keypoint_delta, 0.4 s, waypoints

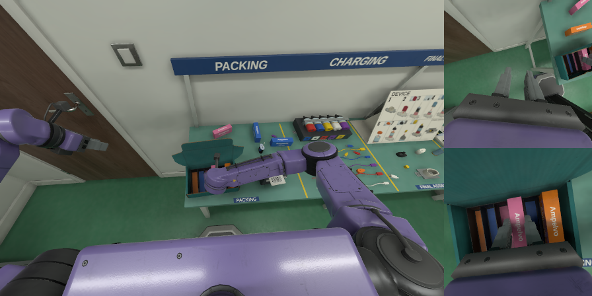R -33 680 286, -7 88 47, 99 0 15, 29. L -442 439 299, 15 91 40, 93 0 -36, 30. Base. Camera 742, 0 84 55, 100 0 0

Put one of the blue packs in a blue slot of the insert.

R508479502487500499517500503 L500500500 B500500500
